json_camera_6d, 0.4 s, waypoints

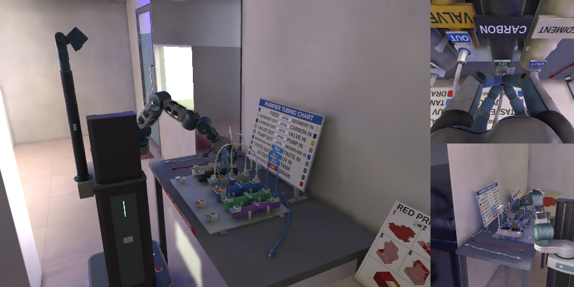R 92 84 1702, 56 67 49, 21 -69 70, 7, tips 0 -11 156, 11 0 156, 0 15 158, -15 0 158. Base. Camera 728, -2 -95 -32
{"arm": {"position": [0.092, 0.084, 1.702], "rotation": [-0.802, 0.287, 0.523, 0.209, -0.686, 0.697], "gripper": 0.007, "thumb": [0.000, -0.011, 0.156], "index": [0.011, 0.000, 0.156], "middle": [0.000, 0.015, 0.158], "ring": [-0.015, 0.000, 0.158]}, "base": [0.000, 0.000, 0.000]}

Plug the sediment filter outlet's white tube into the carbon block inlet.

{"arm": {"position": [0.093, 0.099, 1.708], "rotation": [-0.805, 0.282, 0.522, 0.211, -0.687, 0.696], "gripper": 0.000, "thumb": [0.000, -0.008, 0.155], "index": [0.006, 0.000, 0.154], "middle": [0.000, 0.008, 0.154], "ring": [-0.006, 0.000, 0.154]}, "base": [0.000, 0.000, 0.000]}
